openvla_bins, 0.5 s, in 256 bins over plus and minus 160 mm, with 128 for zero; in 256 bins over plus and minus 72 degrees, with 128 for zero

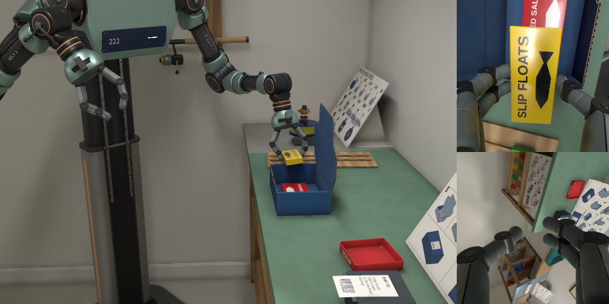R -263 -99 1200, 57 81 12, 81 -58 12, 25, tips 0 -22 146, 12 20 146, -12 20 146. L 207 7 1727, 19 98 6, -98 19 1, 49, tips 0 34 145, 12 -33 146, -12 -32 147. Base. Camera 664, -2 -95 -31

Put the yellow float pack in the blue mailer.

127 128 127 128 128 128 51 128 128 128 128 128 128 128 128 128 126 151 64 128 128 128 70 128 128 128 128 128 128 128 128 128 128 128 128
